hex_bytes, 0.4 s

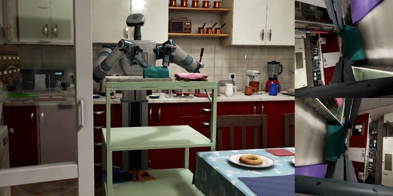R -13 49 1934, 51 50 -70, 11 -85 -52, 3. L 105 50 1960, -14 51 -85, -10 85 52, 3. Base. Camera 1301, 0 12 99, 100 -1 0

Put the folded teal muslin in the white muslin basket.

80C6887E08B47FA83CFE580A96E7E274E80A7CEFEE800800800
